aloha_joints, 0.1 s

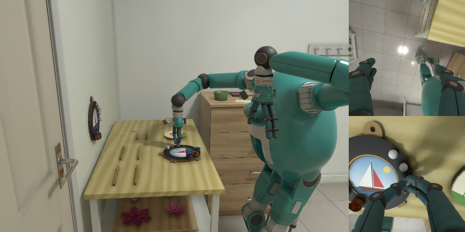R joints 70 68 -68 102 82 -79 139, 459 -276 44, 0 0 -100, 2 -100 0, 0, tips 0 -10 146, 12 7 148, -12 8 148. L joints 98 103 -60 128 -61 99 -38, 307 321 314, -1 0 -100, 0 -100 0, 126, tips 0 75 145, 12 -74 147, -12 -74 147. Torso joints 473. Base. Camera 786 1140 619, -20 -94 -28, -98 21 0
[1.710, 1.789, -1.052, 2.229, -1.064, 1.724, -0.663, 1.00, 0.000, 0.075, 0.145, 0.012, -0.074, 0.147, -0.012, -0.074, 0.147, 1.226, 1.178, -1.195, 1.778, 1.431, -1.370, 2.421, 0.00, 0.000, -0.010, 0.146, 0.012, 0.007, 0.148, -0.012, 0.008, 0.148, 0.473, 0.000, 0.000, 0.000]

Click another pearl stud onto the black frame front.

[1.710, 1.789, -1.052, 2.229, -1.064, 1.725, -0.663, 1.00, 0.000, 0.075, 0.145, 0.012, -0.074, 0.147, -0.012, -0.074, 0.147, 1.226, 1.178, -1.195, 1.778, 1.431, -1.370, 2.421, 0.00, 0.000, -0.003, 0.143, 0.012, 0.000, 0.145, -0.012, 0.001, 0.144, 0.473, 0.000, 0.000, 0.000]
